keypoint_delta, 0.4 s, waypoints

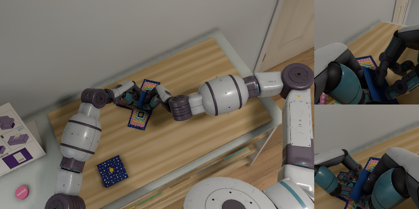R -160 1277 633, -69 72 -5, 12 18 98, 2, tips 21 42 153, 24 74 155, 9 54 93. L -192 1306 661, 50 85 -17, -31 -1 -95, 0, tips 24 -46 152, 24 -71 154, 9 -54 91. Base. Camera 1342, -8 90 44, 100 9 0

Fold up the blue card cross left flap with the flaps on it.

R503496501502503494504505503t500500500i498509503m500500501 L502506500498501496501501504t498504501i499497501m500500500 B500500500
